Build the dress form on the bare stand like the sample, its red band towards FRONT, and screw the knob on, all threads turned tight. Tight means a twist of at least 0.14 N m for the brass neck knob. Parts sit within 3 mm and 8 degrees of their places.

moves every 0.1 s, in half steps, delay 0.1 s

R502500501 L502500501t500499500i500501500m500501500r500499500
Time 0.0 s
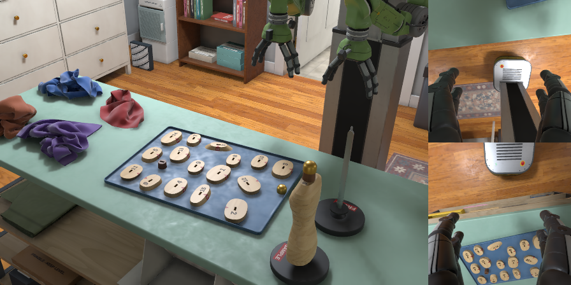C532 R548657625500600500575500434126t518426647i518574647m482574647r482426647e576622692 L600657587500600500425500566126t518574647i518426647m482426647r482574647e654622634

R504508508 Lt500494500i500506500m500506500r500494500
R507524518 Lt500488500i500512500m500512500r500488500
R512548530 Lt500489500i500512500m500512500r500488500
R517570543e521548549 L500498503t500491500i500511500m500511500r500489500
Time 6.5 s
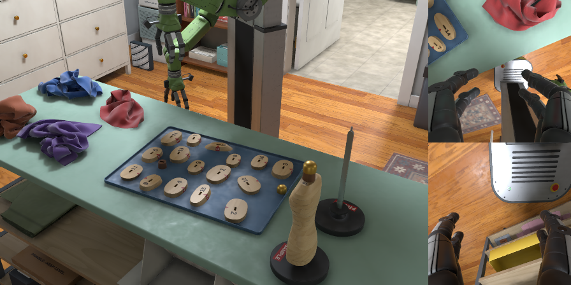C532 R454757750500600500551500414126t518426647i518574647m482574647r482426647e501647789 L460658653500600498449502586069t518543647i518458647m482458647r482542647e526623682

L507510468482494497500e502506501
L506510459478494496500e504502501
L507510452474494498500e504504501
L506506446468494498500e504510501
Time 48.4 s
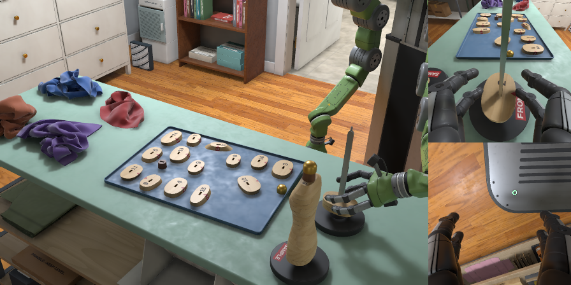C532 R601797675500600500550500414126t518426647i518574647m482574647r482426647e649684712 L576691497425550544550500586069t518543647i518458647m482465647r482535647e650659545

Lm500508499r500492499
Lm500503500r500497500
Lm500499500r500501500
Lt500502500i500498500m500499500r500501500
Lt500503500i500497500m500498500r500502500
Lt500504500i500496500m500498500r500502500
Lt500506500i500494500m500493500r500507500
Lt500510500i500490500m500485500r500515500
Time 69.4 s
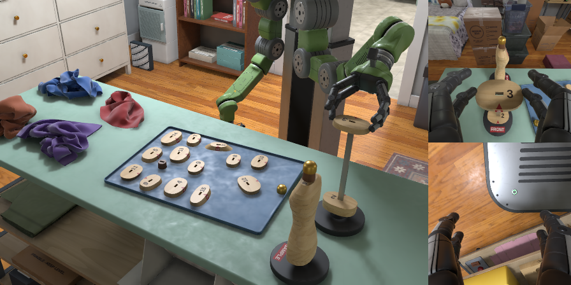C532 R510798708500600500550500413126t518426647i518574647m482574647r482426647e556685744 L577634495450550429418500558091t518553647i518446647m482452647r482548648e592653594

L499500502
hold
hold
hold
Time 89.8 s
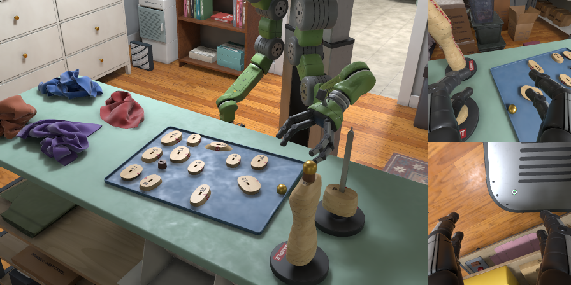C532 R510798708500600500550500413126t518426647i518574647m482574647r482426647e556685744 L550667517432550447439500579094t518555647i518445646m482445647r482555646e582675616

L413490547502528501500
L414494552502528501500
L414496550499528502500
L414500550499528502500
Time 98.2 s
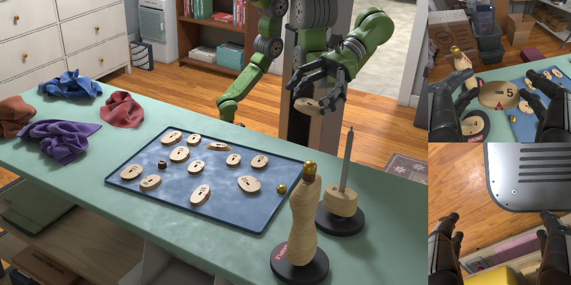C532 R510798708500600500550500413126t518426647i518574647m482574647r482426647e555683743 L556629508434551445436500577084t518550646i518450647m482457647r482543647e587651597

L581498454498472499500
L565506462497476500500
L546514473497482500500
L525518487498488499500
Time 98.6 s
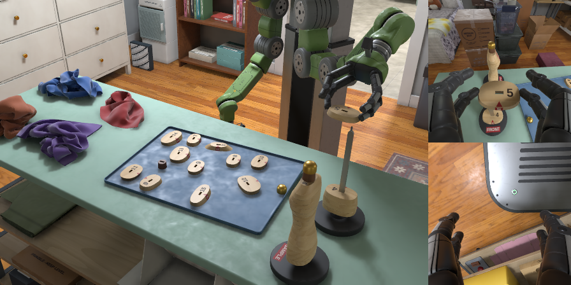C532 R510797708500600500550500413126t518426647i518574647m482574647r482426647e555683743 L574629498445550433422499563084t518550646i518450647m482457647r482543647e592649594

L511516496
hold
hold
hold
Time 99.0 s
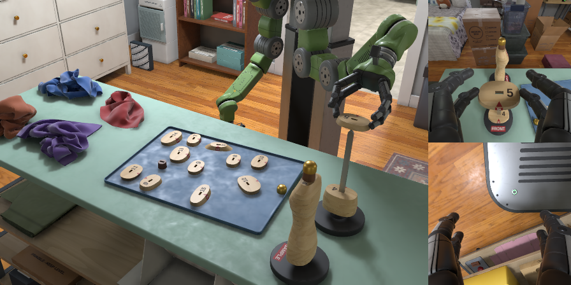C532 R510798708500600500550500413126t518426647i518574647m482574647r482426647e555683743 L578632495449550430419500559084t518550646i518450647m482457647r482543647e593651595

hold
hold
L498498503
hold
L498498503
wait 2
L498500503
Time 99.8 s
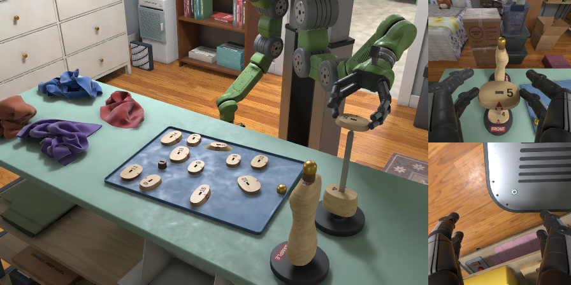C532 R510798708500600500550500413126t518426647i518574647m482574647r482426647e555683743 L577632495449550430419500559084t518550646i518450647m482457647r482543647e592651595

L496502505
L498504503
L499506502
L499506502
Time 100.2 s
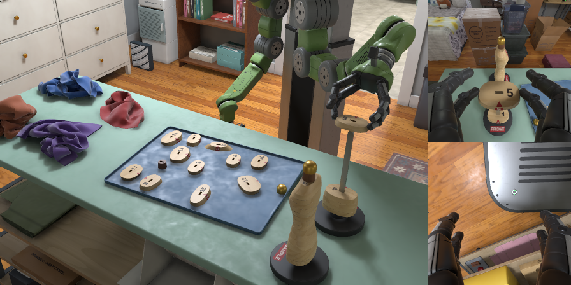C532 R510798708500600500550500413126t518426647i518574647m482574647r482426647e555683743 L577633495449550430419500559084t518550646i518450647m482457647r482543647e592652595

L498504503
L498502503
L499502502
hold
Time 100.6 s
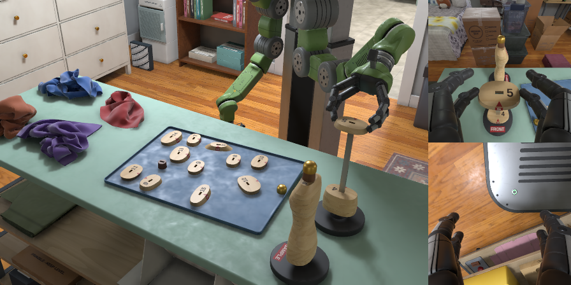C532 R510798708500600500550500413126t518426647i518574647m482574647r482426647e555683743 L577634495449550430419500559084t518550646i518450647m482457647r482543647e592653596

hold
hold
L502502504498502503500
L502508504495502504500
L502512504495500504500
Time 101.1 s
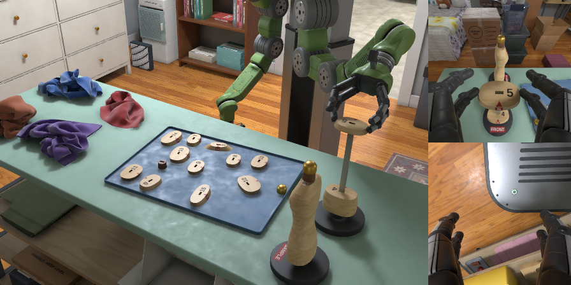C532 R510798708500600500550500413126t518426647i518574647m482574647r482426647e555683743 L577635496448549430419500559084t518550646i518450647m482457647r482543647e592654596

L500514503
L499516502
L499516502
L498522503
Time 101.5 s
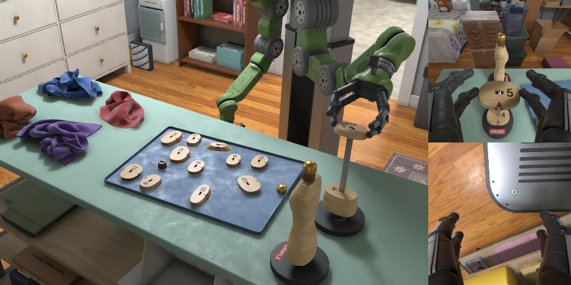C532 R510798708500600500550500413126t518426647i518574647m482574647r482426647e555683743 L577638496447547429419500559084t518550646i518450647m482457647r482543647e592657598

L498532503
L499548502
L500560503
L500564503
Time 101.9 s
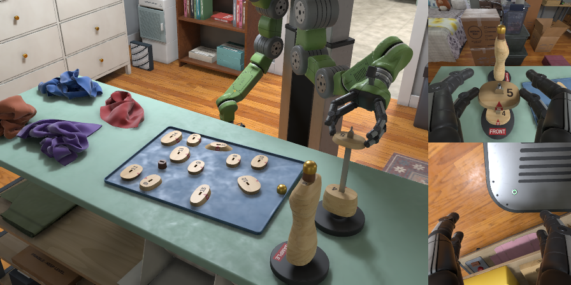C532 R510798708500600500550500413126t518426647i518574647m482574647r482426647e555683743 L577646496447547429420500559084t518550646i518450647m482457647r482543647e591661600

L499566502
L499566502
L500568503
L500566503
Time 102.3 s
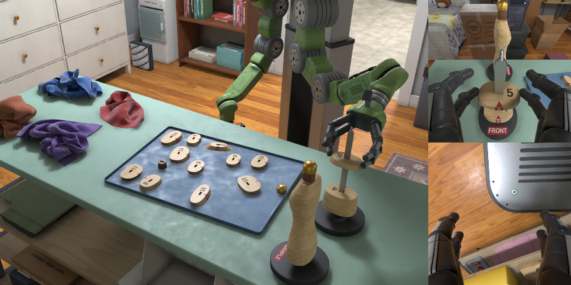C532 R510798708500600500550500413126t518426647i518574647m482574647r482426647e555683743 L577661496447547429420500559084t518550646i518450647m482457647r482543647e590668605

L499564502
L499560502
L500552503
L500534503
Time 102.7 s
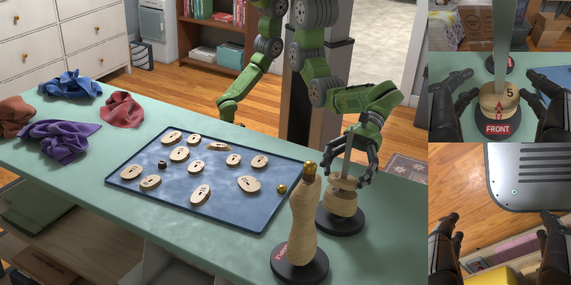C532 R510798708500600500550500413126t518426647i518574647m482574647r482426647e555683743 L577675496447547429420500560084t518550646i518450647m482457647r482543647e588673609

L499518502
L499508502
L499504502
hold
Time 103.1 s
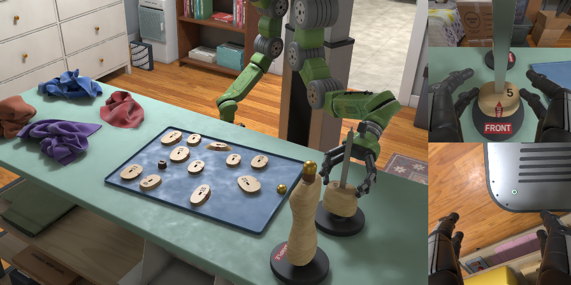C532 R510798708500600500550500413126t518426647i518574647m482574647r482426647e555683743 L577681496447547429420500559084t518550646i518450647m482457647r482543647e588675610

hold
Lm500505500r500495500
Lm500501500r500500501
Lt500501500i500499500m500499500r500501500
Lt500502500i500498500m500498500r500502500
Lt500503500i500497500m500498500r500502500
Lt500504500i500496500m500497500r500503500
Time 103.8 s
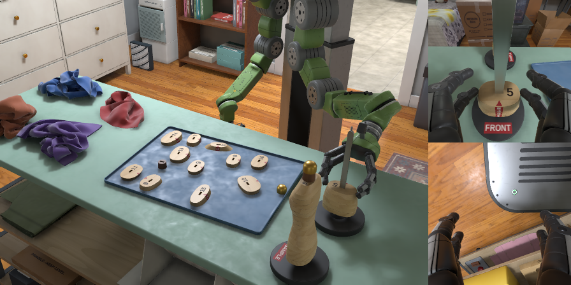C532 R510798708500600500550500413126t518426647i518574647m482574647r482426647e555683743 L577681496447547429420500559087t518551646i518449647m482455647r482545647e588675610

Lt500502500i500498500
Li500501500m500495500r500505500
Lt500499500m500495500r500505500
Lt500498500
L500498503
